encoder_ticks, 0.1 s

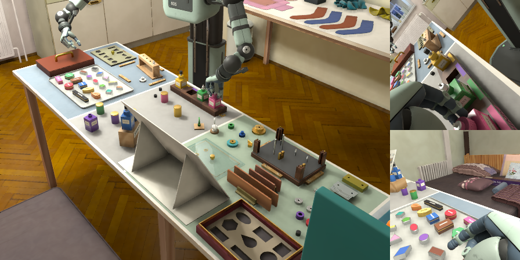R joints 101 77 29 68 -22 -61 -35, 436 -432 117, -15 80 -58, 98 17 -2, 14, tips 12 21 104, 13 58 106, 5 37 62, -9 34 55. L joints 113 33 -26 76 -58 -52 -103, 412 384 81, 0 0 -100, 20 98 0, 21, tips 13 -21 105, 21 -53 106, 5 -55 106, -8 -34 55. Torso joints 742. Base. Camera 1749 1196 942, -69 -47 -56, -57 82 0
3200,2927,2380,2823,1794,1358,1652,14,12,21,104,13,58,106,5,37,62,-9,34,55,3339,2427,1755,2916,1385,1462,877,21,13,-21,105,21,-53,106,5,-55,106,-8,-34,55,742,0,0,2048

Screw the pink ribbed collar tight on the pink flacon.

3200,2927,2380,2823,1794,1358,1652,14,12,21,104,12,58,105,5,37,62,-9,34,55,3339,2427,1756,2916,1385,1461,878,17,13,-21,105,20,-53,106,5,-49,106,-8,-34,55,742,0,0,2048
